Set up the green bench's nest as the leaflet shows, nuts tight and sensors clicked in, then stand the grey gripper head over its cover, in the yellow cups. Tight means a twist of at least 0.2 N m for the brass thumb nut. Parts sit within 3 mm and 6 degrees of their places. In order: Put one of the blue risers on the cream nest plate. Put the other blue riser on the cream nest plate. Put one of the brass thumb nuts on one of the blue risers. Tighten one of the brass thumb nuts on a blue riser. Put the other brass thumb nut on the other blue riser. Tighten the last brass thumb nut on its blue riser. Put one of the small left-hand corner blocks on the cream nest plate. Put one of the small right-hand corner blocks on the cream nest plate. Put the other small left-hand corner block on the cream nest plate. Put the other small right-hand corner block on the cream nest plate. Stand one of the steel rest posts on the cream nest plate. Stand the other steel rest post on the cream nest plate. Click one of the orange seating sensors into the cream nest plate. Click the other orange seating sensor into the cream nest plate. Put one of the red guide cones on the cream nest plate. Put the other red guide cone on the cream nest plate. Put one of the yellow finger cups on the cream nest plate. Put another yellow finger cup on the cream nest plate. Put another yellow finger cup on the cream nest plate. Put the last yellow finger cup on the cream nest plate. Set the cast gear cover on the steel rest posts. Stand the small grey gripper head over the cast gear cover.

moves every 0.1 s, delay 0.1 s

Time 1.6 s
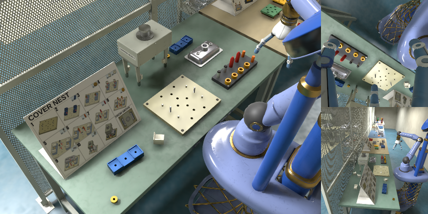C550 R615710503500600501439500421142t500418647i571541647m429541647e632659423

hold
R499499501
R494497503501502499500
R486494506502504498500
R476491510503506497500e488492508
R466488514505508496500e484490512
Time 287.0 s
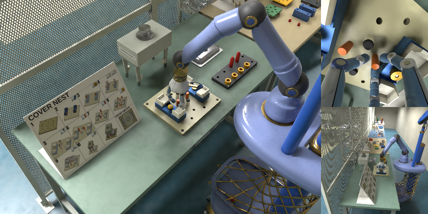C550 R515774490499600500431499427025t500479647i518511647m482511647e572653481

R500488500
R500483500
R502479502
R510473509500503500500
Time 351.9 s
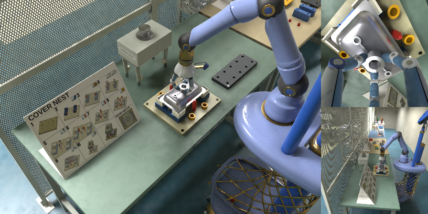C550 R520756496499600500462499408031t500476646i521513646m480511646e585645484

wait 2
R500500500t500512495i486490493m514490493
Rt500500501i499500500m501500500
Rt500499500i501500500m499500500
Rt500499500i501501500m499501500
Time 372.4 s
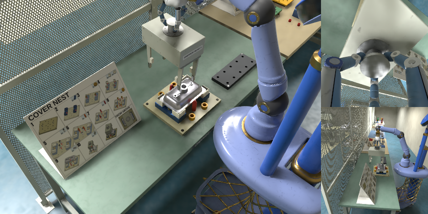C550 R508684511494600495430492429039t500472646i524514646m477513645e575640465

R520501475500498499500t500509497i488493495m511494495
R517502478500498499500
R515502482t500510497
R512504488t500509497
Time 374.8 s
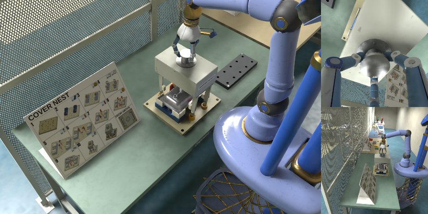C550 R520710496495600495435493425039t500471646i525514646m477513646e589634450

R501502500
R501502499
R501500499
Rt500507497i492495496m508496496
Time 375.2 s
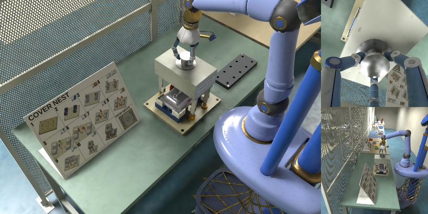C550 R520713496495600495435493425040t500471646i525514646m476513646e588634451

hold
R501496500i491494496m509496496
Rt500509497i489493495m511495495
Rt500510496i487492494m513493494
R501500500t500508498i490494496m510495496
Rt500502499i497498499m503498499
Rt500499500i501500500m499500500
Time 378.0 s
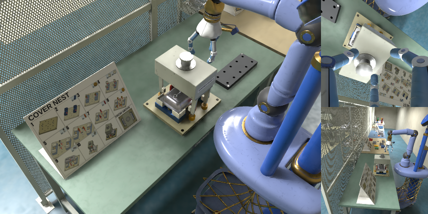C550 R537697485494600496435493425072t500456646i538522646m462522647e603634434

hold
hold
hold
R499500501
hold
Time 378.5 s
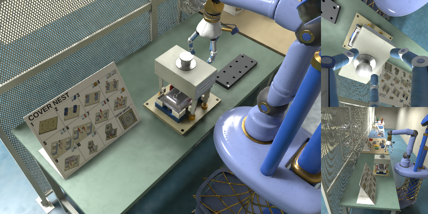C550 R537697485495600495435493425072t500456646i538522646m462522647e603633435

hold
hold
hold
hold
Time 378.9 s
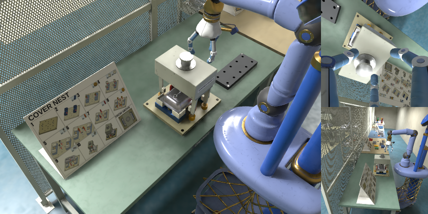C550 R537697485495600495435493425072t500456646i538522646m462522647e603633435

hold
hold
hold
hold
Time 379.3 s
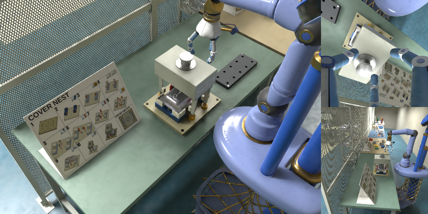C550 R537697485495600495435493425072t500456646i538522646m462522647e603633435

hold
hold
hold
hold
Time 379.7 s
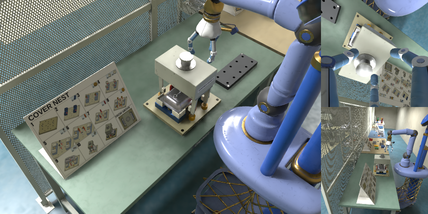C550 R537697485495600495435493425072t500456646i538522646m462522647e603633435

done
